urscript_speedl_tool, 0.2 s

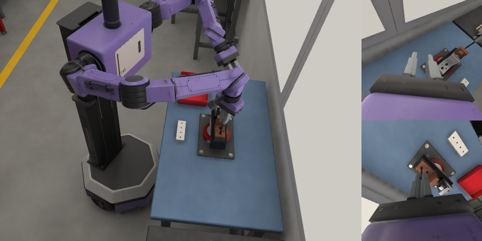R 230 913 785, 0 100 0, -73 0 68, 4. L 306 900 1025, 53 58 -62, -76 0 -65, 26. Base. Camera 1980, 5 76 64, 100 -7 0

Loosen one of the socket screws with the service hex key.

speedl(in_tool([0.002, 0.007, -0.001, 0.00, 0.04, -2.16]), a=5) # right
rq_move(254) # right
speedl(in_tool([0.000, 0.000, 0.000, 0.00, 0.00, 0.00]), a=5) # left
rq_move(185) # left
set_base([0.000, 0.000, 0.00])
